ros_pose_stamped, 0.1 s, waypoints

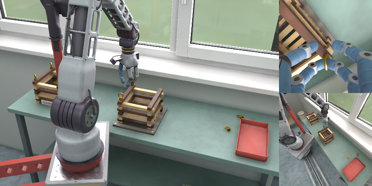R 504 391 873, 0 0 -100, -49 87 0, 23, tips 18 -20 147, 18 20 147, -18 6 144, -18 -5 144. Base. Camera 484 -894 1584, 5 86 -52, 100 -5 0
pose: {position: {x: 0.5041, y: 0.3910, z: 0.8729}, orientation: {x: 0.255, y: -0.967, z: -0.001, w: 0.000}}
gripper: {position: 0.0234}
thumb: {thumb_x: 0.0184, thumb_y: -0.0198, thumb_z: 0.1466}
index: {index_x: 0.0184, index_y: 0.0196, index_z: 0.1466}
middle: {middle_x: -0.0184, middle_y: 0.0057, middle_z: 0.1444}
ring: {ring_x: -0.0184, ring_y: -0.0051, ring_z: 0.1442}
base: {forward: 0.0000, left: 0.0000, turn_left: 0.000}

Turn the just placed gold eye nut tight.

pose: {position: {x: 0.5029, y: 0.4051, z: 0.8709}, orientation: {x: -0.128, y: -0.992, z: -0.003, w: 0.000}}
gripper: {position: 0.0233}
index: {index_x: 0.0184, index_y: 0.0197, index_z: 0.1465}
middle: {middle_x: -0.0184, middle_y: -0.0072, middle_z: 0.1363}
ring: {ring_x: -0.0184, ring_y: 0.0072, ring_z: 0.1382}
base: {forward: -0.0001, left: 0.0001, turn_left: 0.000}
